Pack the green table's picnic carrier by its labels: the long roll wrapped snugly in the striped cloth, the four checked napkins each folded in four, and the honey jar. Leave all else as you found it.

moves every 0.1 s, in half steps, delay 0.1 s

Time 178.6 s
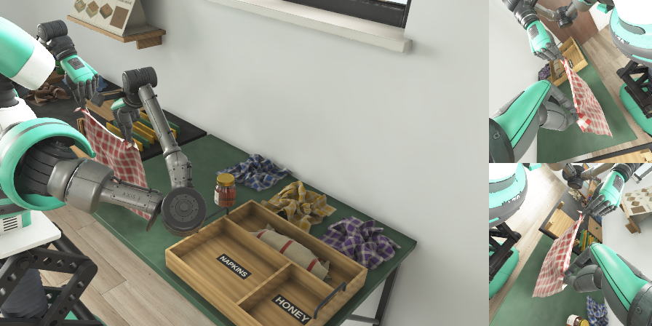C532 R427643509506600504437500578000t514539625i516553626m507545563r490543556l478542551e474646433 L388638548504600506422500562000t515464625i518450625m506455563r490457556l478458551e314647589

hold
hold
hold
hold
hold
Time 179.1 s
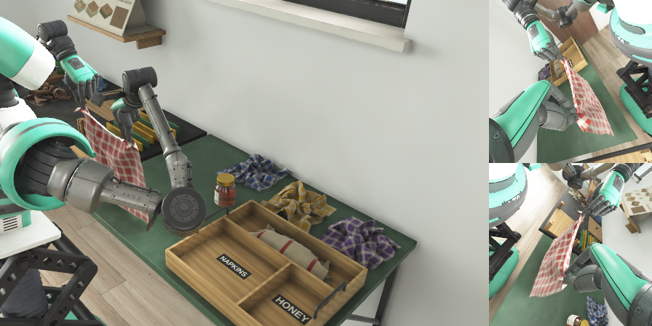C532 R427643509506600504437500578000t514539625i516553626m507545563r490543556l478542551e474646433 L388638548504600506422500562000t515464625i518450625m506455563r490457556l478458551e314647589

hold
hold
hold
R500506500501500498500 L502508501501500498500
R503514502 L503516502502500497500
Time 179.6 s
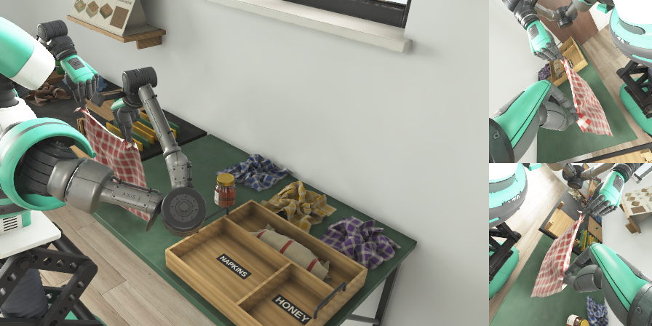C532 R427643509506600504437500578000t514539625i516553626m507545563r490543556l478542551e474646433 L388638548504600506422500562000t515464625i518450625m506455563r490457556l478458551e314647589

R509522508502500497500 L509522508502500497500
R513524513503502495500 L515522513505498496500
R518520520505502496500 L519520518505496496500
R521516522506504495500 L521516522506496495500
R523512523505504493500 L525512524506496495500
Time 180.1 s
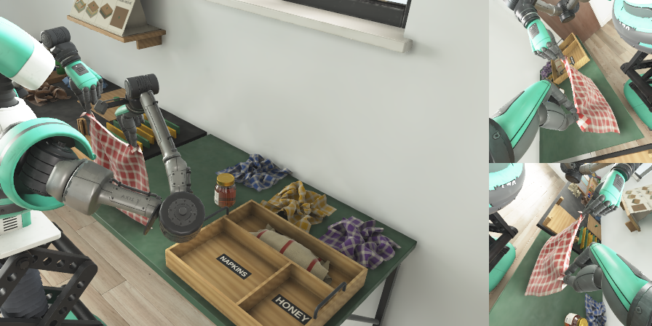C532 R430648512509599507438500578000t514539625i516553626m507545563r490543556l478542551e473648430 L391643551507599509421500561000t515464625i518450625m506455563r490457556l478458551e312649588

R525508524505504493500 L525510524506498495500
R525506524503502495500 L525508524505498496500
R524506526503502495500 L525506524505496496500
R524506526503504495500 L525506524505496496500
R526506525503504495500 L524506526505498496500
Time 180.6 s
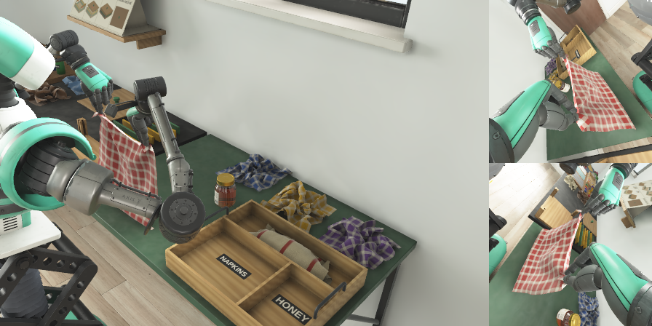C532 R437651518514599510440500580000t514539625i516553626m507545563r490543556l478542551e473649432 L397646557510599514419500558000t515464625i518450625m506455563r490457556l478458551e313651588

R525506524503502495500 L524506526505498496500
R525506524505502493500 L525506524505496496500
R525508524 L525506524505496496500
R525506524505502496500 L525508524505498496500
R525506524505502496500 L526508525504498498500
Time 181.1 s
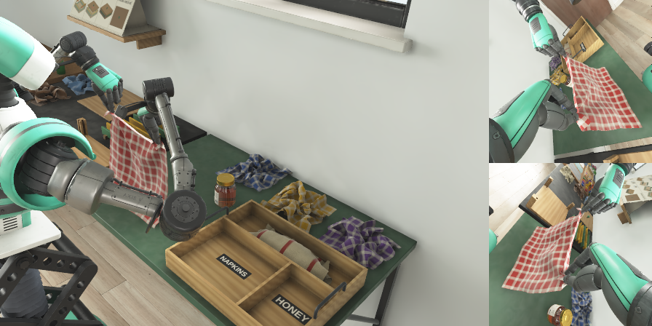C532 R444653525518598512442501582000t514539625i516553626m507545563r490543556l478542551e473650435 L404648564513598518417500556000t515464625i518450625m506455563r490457556l478458551e316652588

R525508524503502495500 L525508524504498498500
R524508526502504497500 L525508524504498498500
R524508526502504497500 L524508526505498496500
R525508524502502497500 L524510526505498496500
R525510524503502495500 L523512523504498498500
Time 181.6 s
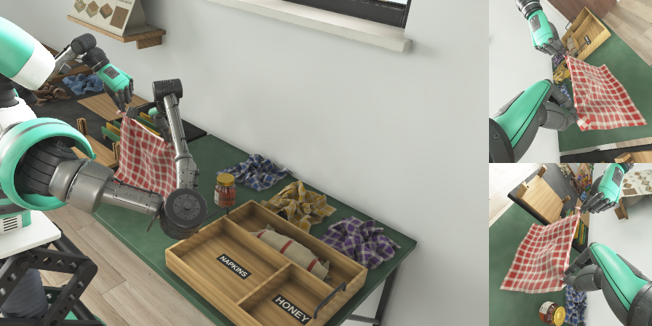C532 R450655531521597514444500583000t514539625i516553626m507545563r490543556l478542551e473651438 L410650570514597521416500555000t515464625i518450625m506455563r490457556l478458551e319652588

R523514523 L523514523504498498500
R521516522502502497500 L521518522504498498500
R520518521502502497500 L520522521502498497500
R520520521502502497500 L520522521502498497500
R519520518502502497500 L518522520504498498500
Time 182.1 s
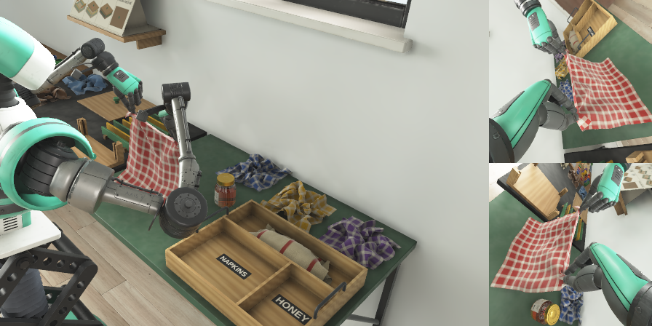C532 R456659538525596516446500584000t514539625i516553626m507545563r490543556l478542551e473653441 L417655577516596525416500553000t515464625i518450625m506455563r490457556l478458551e321654588

R519520518502502497500 L519524518504498498500
R519522518502502497500 L519526518
R519524518 L518526517504498498500
R516524519502500497500 L516526519
R515522517502502497500 L516526516
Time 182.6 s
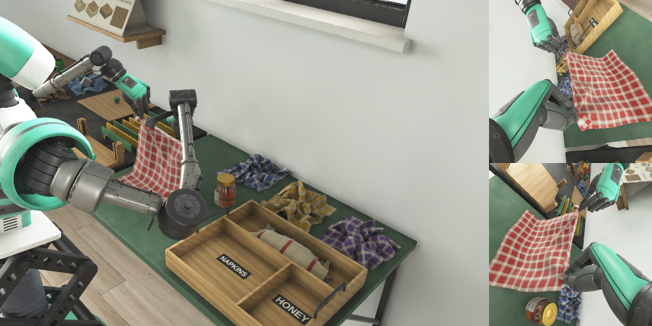C532 R462665543527595517447500585000t514539625i516553626m507545563r490543556l478542551e472655442 L422661583517595528415500552000t515464625i518450625m506455563r490457556l478458551e323657587

R513518513 L513522513501498498500
R510514507501500498500 L509514508
R505506503501500498500 L504506505501500498500
L502502501
hold
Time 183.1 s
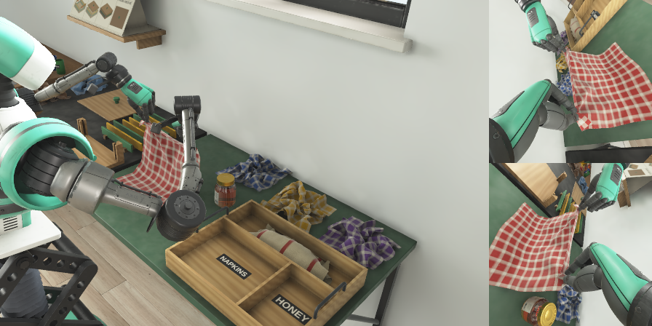C532 R465669547529594518448500585000t514539625i516553626m507545563r490543556l478542551e471657443 L425666586517594529414500551000t515464625i518450625m506455563r490457556l478458551e323658586

hold
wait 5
R503506502 L503504502
R508512506 L505512506
R512520511499500502500 L510522510
R514526512 L514530512499502502500
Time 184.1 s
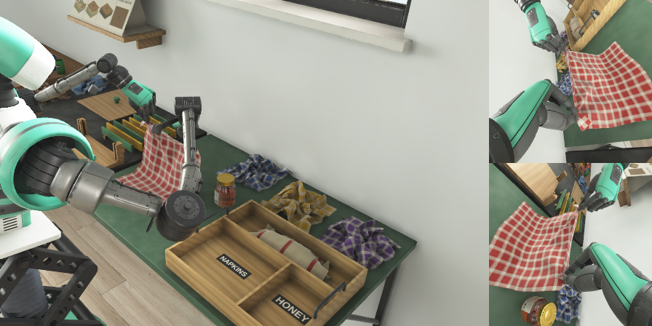C532 R465670547529594518448500585000t514539625i516553626m507545563r490543556l478542551e471657443 L426667586518594529414500551000t515464625i518450625m506455563r490457556l478458551e323659586

R513530513499500502500 L514534512
R514532512499500502500 L510534510497502501500
R510532507499500502500 L507534507497504501500
R507532505498500503500 L505534503497504501500
R502532501499500504500 L500534500496504502500
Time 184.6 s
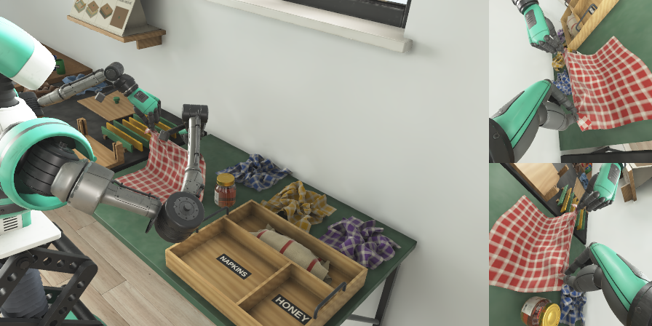C532 R469678550527595517448500585000t514539625i516553626m507545563r490543556l478542551e470659444 L429676589517595527415500553000t515464625i518450625m506455563r490457556l478458551e325661584

R498532496498500506500 L495536497495506504500
R493530493497498505500 L491534492495508504500
R490526490495498507500 L489532488494508505500
R487526487494498508500 L485528487494508505500
R484526484494498508500 L482526483492508504500
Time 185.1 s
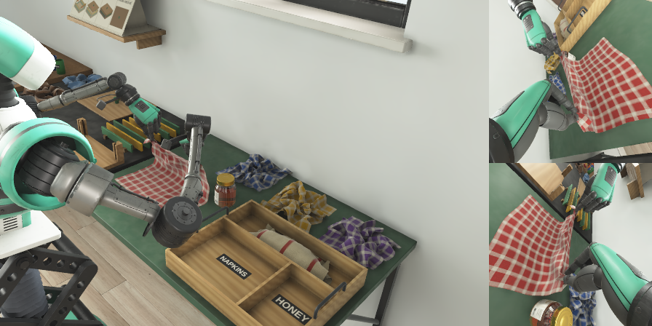C532 R468687549522596514447500585000t514539625i516553626m507545563r490543556l478542551e469662443 L428686587515596522419500558000t515464625i518450625m506455563r490457556l478458551e324664583

R484522481494498508500 L479522481491510506500
R480518479494498508500 L479518478493510507500
R479516478494498508500 L479516478493510507500
R479518478494500508500 L477518477493510507500
R480520479495500507500 L478518480494508505500
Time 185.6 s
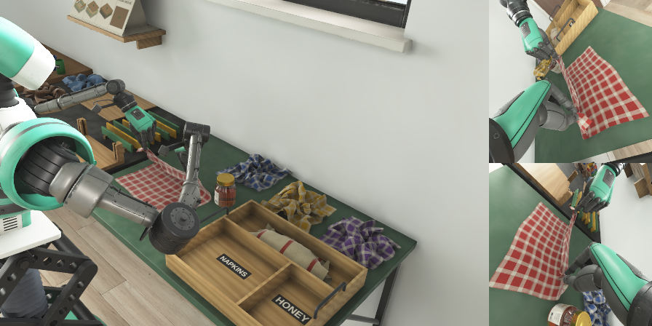C532 R463692544515598510445500584000t514539625i516553626m507545563r490543556l478542551e468664440 L423692582512598514424500565000t515464625i518450625m506455563r490457556l478458551e321666582

R480520479495498507500 L479520481494506505500
R480522479 L480522479494506505500
R481522482497500505500 L480524479495506504500
R481524482497500505500 L480524479495506504500
R482524480497500505500 L479524481495506504500
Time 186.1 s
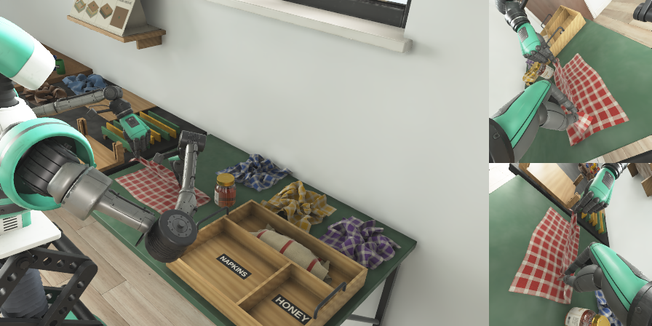C532 R458698539510599507445500583000t514539625i516553626m507545563r490543556l478542551e466666435 L417697577508599509428500569000t515464625i518450625m506455563r490457556l478458551e317667580

R482526480497500505500 L481524482497506505500
R482526483497500505500 L481526482497506505500
R482528483495500507500 L484526481497506505500
R485528483497500505500 L484528481495504504500
R485528483497500505500 L484528484495504504500
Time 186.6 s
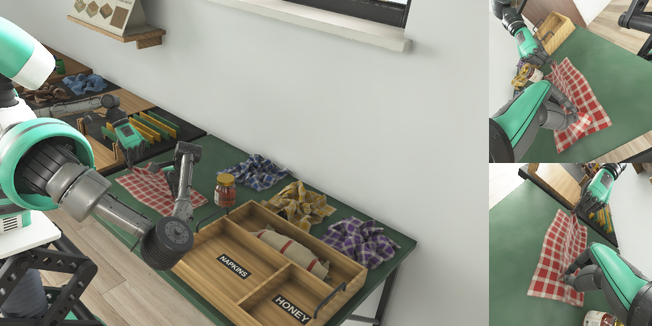C532 R452705534505600503445500584000t514539625i516553626m507545563r490543556l478542551e465667431 L412704571504600504432500574000t515464625i518450625m506455563r490457556l478458551e314669579

R484526484497500505500e497498486 L484526484497504505500
R486522488497500505500 L487522487497504505500
R491516492 L491516492498504503500
R496510495499500502500 L495510497
hold
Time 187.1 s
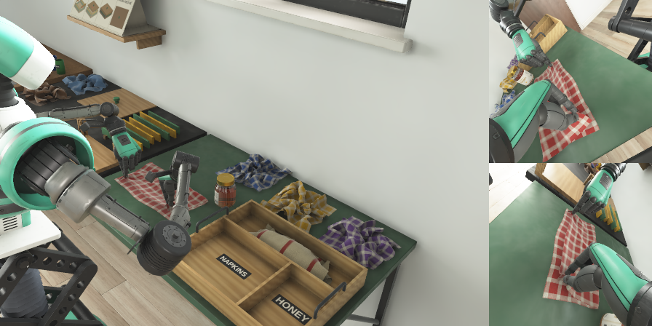C532 R449712530501600500445500584000t514539625i516553626m507545563r490543556l478542551e464668428 L408711568500600501435500576000t515464625i518450625m506455563r490457556l478458551e312670577

hold
hold
R498500499497500498500 L499498497
R497500501492500494500 L499498497502500504500
R494498501485498490500 L498500496504500505500
R493498500480498486500 L498502496505500506500
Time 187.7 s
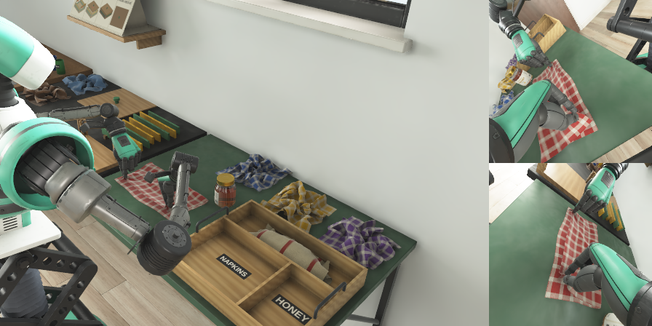C532 R448712530502600497445504583000t514539625i516553626m507545563r490543556l478542551e464668429 L408711567499600501435499576000t515464625i518450625m506455563r490457556l478458551e312670577

R493500500479498485500 L496502495508500506500
R493500500480498486500 L499500494508500506500
R494500498480498486500 L498500496505500506500
R493500500479498485500 L499502494505500506500
R493502500479496485500 L497504493507500507500
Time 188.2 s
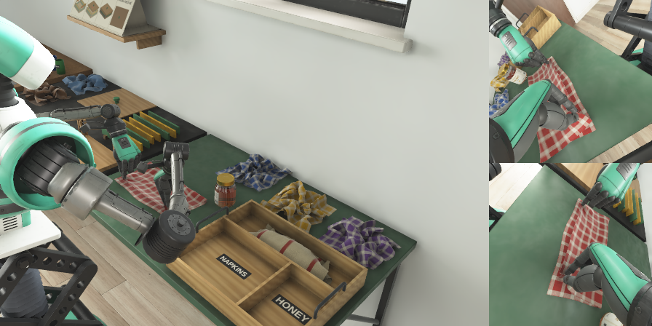C532 R447712529513597481445523580000t514539625i516553626m507545563r490543556l478542551e465668438 L407711566494600507435491576000t515464625i518450625m506455563r490457556l478458551e314670578

R494506498480496486500 L497506493507500507500
R495510497484496489500 L498508496508500506500
R497514498487496491500 L498510496508500506500
R498512499492496494500 L498508496507500505500
R498510499495498497500 L499506497
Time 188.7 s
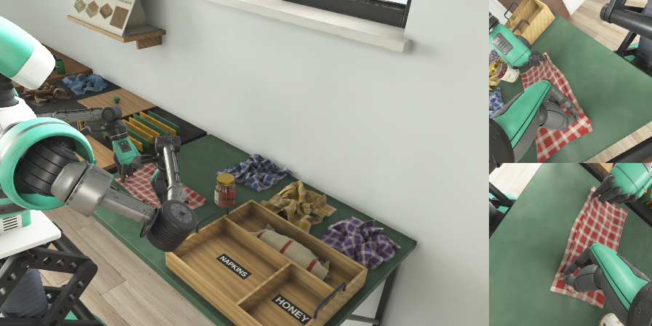C532 R446714528526590465446544572000t514539625i516553626m507545563r490543556l478542551e465668448 L406713565488598514436482575000t516464625i518450625m506455563r490457556l478458551e316670578

L499504497502500501500
hold
hold
hold
R502498497t503517493i503483493r500499501l500500501 L498498503t501481493i501514494m500501501r500500501
R503498495t502506497i501495497m500499505r500498503 L497496505t500493496i499502498m500501505r500501504l500500502
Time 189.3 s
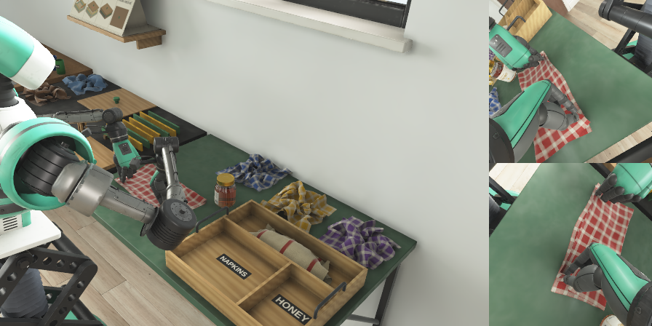C532 R446715528528589463447546571000t514539625i516553626m507545563r490543556l478542551e465668449 L406714565487598516436480574000t516464625i518450625m506455563r490457556l478458551e316670578

R503496495t502492499i499511500m500498508r500499505l501499504 L497496505t499505499i497488500m500500507r500502508l501503505
R503496495t501487500i498516500m500499507r500498506l501498505 L496498502t500511500i497480501m500501509r500502505l501502504
R505496496t501485500i498515499r500499504 L495498504t501514501i497482500m500501507l500501503
R503496495t500491501i499507500m500500502 L495496504t500508500i498491500r500500502l500500502
R503496495498498499500t500497500m500500502r500500502l500500502 L497496505i499499499r500500502
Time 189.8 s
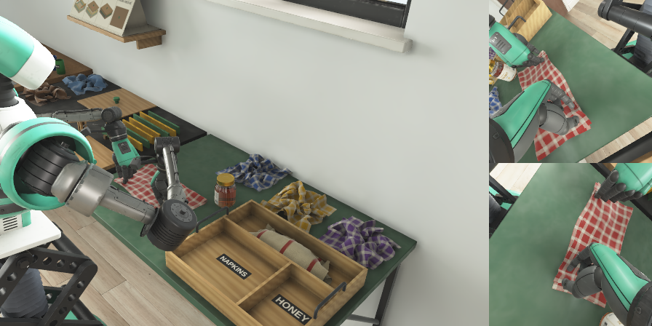C532 R447715527528589463447546571011t515529624i515566626m507544571r490541562l479540556e465667448 L405714566487598516436479574012t515471624i516433626m506456573r490460562l479460556e315670578

R503496495m500500502 L496498502l500500502
R502496497500500500500t500501500m500500502r500500502l500500502 L495498504i500501500r500500502l500500502
R502496497m500500502r500500502 Lr500500502
R502498497 L499498502
Rl500499501 Ll501500501
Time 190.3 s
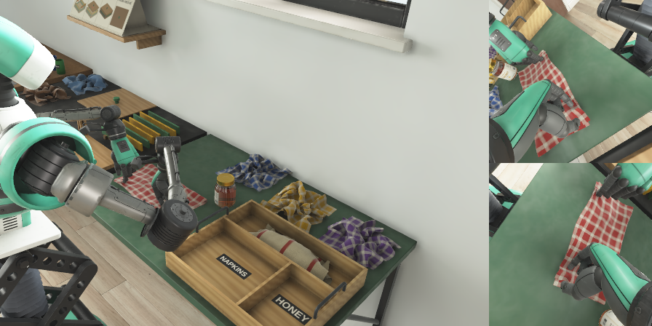C532 R448714526529588463446547570015t515526624i515568626m507543573r490541564l478540558e465667447 L404713567487598516436479574015t515474624i515432625m506457574r490460565l478460558e314669579

hold
hold
R500490500503500502500l501500500 L498492503498500499500
R502480497508500506500 L497482505497496498500
R506468495515500510500 L495472507493494495500
R508462491515500513500r500499501 L497464508492492494500
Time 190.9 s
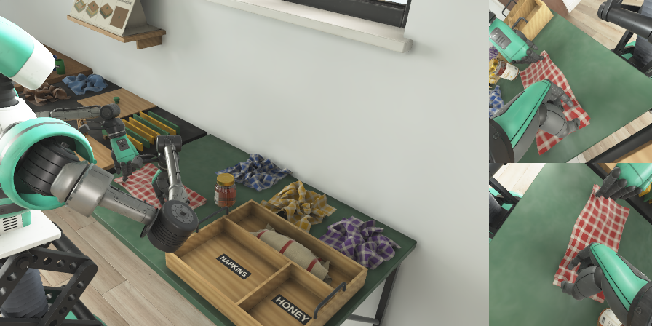C532 R448712525527590465445544571015t515526624i515568626m507543574r490541565l479539559e466666445 L404712568487598514435481574015t515474624i515432625m506457574r490460566l479460559e314668579

R507462490517498514500 L501464513493490493500
R505468489519498515500 L507468515493490493500
R505470486520498516500 L511470520493488493500
R503472485520496516500 L515470525493488493500
R502474482517496514500 L518470527495488494500
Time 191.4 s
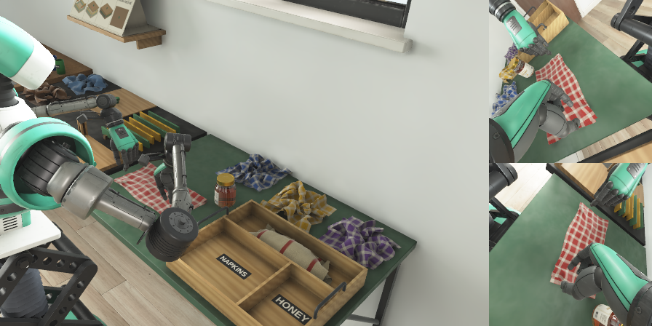C532 R450703523515597481440524576015t515526624i515568626m507543574r490540566l479539559e467664434 L405703571493600507428490569015t515474624i515432625m506457574r490460566l479460559e311666580

R502476482515496513500 L521472526495490494500
R500478483515496513500 L521474529495490494500
R501478484514498512500 L520476528496490495500
R500482486510498510500 L517478521496492495500
R500486490507498507500 L511484515
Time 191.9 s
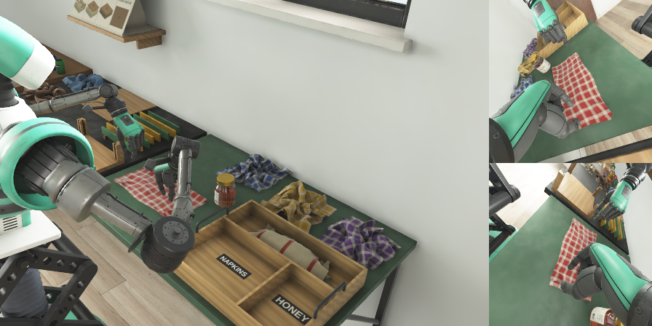C532 R450697520503600497436505577015t515526624i515568626m507543574r490540566l479539559e467660422 L410696578498600501421498562015t515474624i515432625m506457574r490460566l479460559e314665581

hold
L501498503
R500500500
hold
R502500501t500498500i500502500 Lt500503500i500497500
R504500508t500493500i500506500 L502500494t500506500i500494500
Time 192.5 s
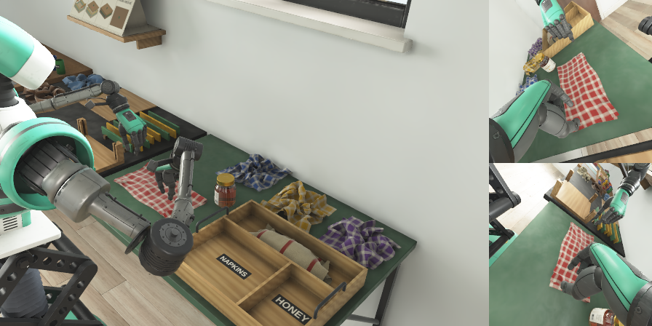C532 R449695518500600500435500576015t515526624i515568626m507543574r490540566l479539559e466659420 L412694580499600500420499560015t515474624i515432625m506457574r490460566l479460559e315665581

R508500520 L503504485i500494500
R512500532 L504506476500502500500
R516500540500502500500 L506508473
R517502546 L508508471499504497500
R517502546 L507508468
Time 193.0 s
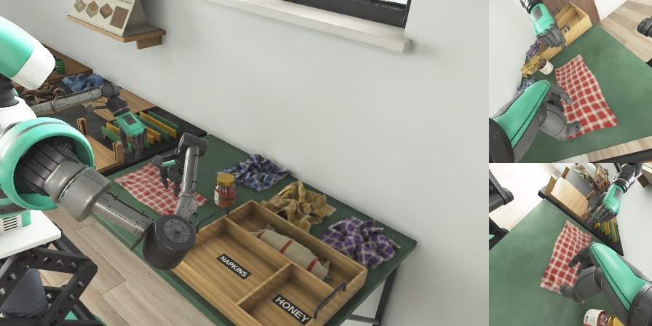C532 R453695526500600500436500577024t515520624i515574626m507543574r490540566l479539559e467662426 L413695575499600500421499561024t515480624i515426625m506457574r490460566l479460559e316666581

R516504547 L507510468500504500500
R514504546 L507510468500504500500
R512506547501502498500 L509510470500504500500
R512506547 L509512470500504500500
R509508547 L512512469500506500500
